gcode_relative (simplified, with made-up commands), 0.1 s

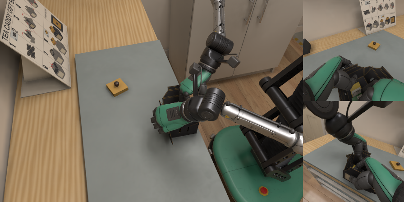R 466 11 85, -4 43 -90, 100 10 0, 0, tips 16 44 122, 20 56 125, 4 56 125, -12 54 123, -28 53 109. L 555 -1 86, -16 -46 -87, -98 14 11, 6, tips 16 -44 120, 21 -65 124, 4 -64 124, -13 -64 121, -28 -67 109. Base. Camera 712 455 742, -14 -62 -77, -97 25 -2

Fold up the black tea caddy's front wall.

T1 M100 (ring) 0.0 -0.9 -0.3
T2 G91 G1 X0.0 Y0.0 Z0.0 A0.0 B0.0 C0.0 S4.1
T2 M100 (thumb) 0.2 -1.2 -0.7
T2 M100 (index) 0.0 1.3 0.3
T2 M100 (ring) 0.0 1.1 0.1
